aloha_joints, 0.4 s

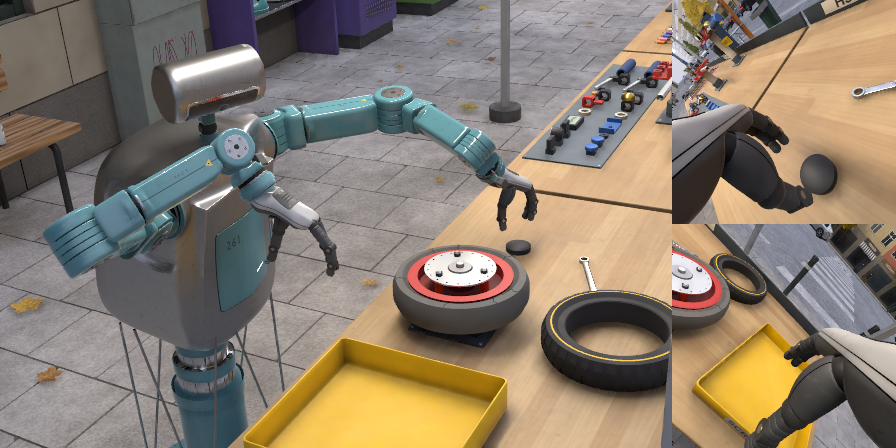R joints 151 66 -104 127 92 -84 61, 447 -262 266, 0 0 -100, 100 0 0, 96, tips 15 -12 123, 21 106 124, 4 106 125. L joints 106 43 -98 79 57 -90 98, 642 366 75, 0 0 -100, -50 -86 0, 62, tips 15 -9 125, 21 -86 125, 4 -85 126. Torso joints 219. Base. Camera 1166 -1481 1020, -42 79 -44, 90 43 -8
[1.850, 0.744, -1.710, 1.382, 0.995, -1.566, 1.703, 0.64, 0.015, -0.009, 0.125, 0.021, -0.086, 0.125, 0.004, -0.085, 0.126, 2.629, 1.146, -1.819, 2.212, 1.603, -1.473, 1.060, 1.00, 0.015, -0.012, 0.123, 0.021, 0.106, 0.124, 0.004, 0.106, 0.125, 0.219, 0.000, 0.000, 0.000]

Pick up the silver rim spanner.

[1.866, 0.743, -1.699, 1.380, 1.003, -1.587, 1.687, 0.73, 0.015, -0.004, 0.125, 0.021, -0.089, 0.125, 0.004, -0.090, 0.125, 2.629, 1.146, -1.819, 2.213, 1.603, -1.473, 1.060, 1.00, 0.015, -0.012, 0.123, 0.021, 0.106, 0.124, 0.004, 0.106, 0.125, 0.219, 0.000, 0.000, 0.000]
